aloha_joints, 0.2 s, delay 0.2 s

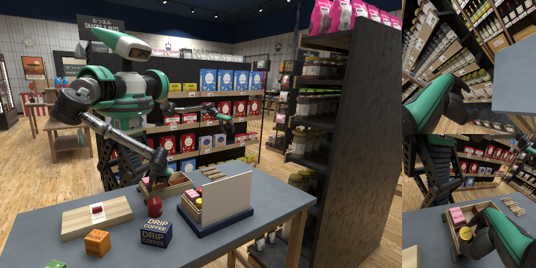R joints 80 52 -115 87 130 -67 -82, 333 -211 65, -34 -9 -93, -26 97 0, 28, tips 14 16 124, 15 75 125, 6 43 72, -10 41 62, -21 40 57. L joints -25 46 25 119 46 -44 6, 445 415 186, 35 0 -94, -94 2 -35, 27, tips 15 -18 125, 15 -76 126, 6 -43 74, -10 -40 66, -21 -39 59. Torso joints 390. Base. Camera 892 -828 518, -45 85 -26, 88 47 1
[-0.442, 0.801, 0.433, 2.079, 0.796, -0.764, 0.112, 0.28, 0.015, -0.018, 0.125, 0.015, -0.076, 0.126, 0.006, -0.043, 0.074, -0.010, -0.040, 0.066, -0.021, -0.039, 0.059, 1.398, 0.915, -2.001, 1.526, 2.270, -1.169, -1.436, 0.30, 0.014, 0.016, 0.124, 0.015, 0.075, 0.125, 0.006, 0.043, 0.072, -0.010, 0.041, 0.062, -0.021, 0.040, 0.057, 0.390, 0.000, 0.000, 0.000]

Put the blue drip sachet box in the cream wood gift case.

[-0.444, 0.800, 0.434, 2.081, 0.795, -0.764, 0.112, 0.28, 0.015, -0.017, 0.125, 0.015, -0.076, 0.126, 0.006, -0.043, 0.074, -0.010, -0.040, 0.066, -0.021, -0.039, 0.059, 1.503, 1.040, -1.957, 1.667, 2.209, -1.204, -1.387, 0.47, 0.014, 0.004, 0.124, 0.015, 0.089, 0.125, 0.006, 0.044, 0.074, -0.010, 0.040, 0.065, -0.021, 0.040, 0.059, 0.390, 0.000, 0.000, 0.000]
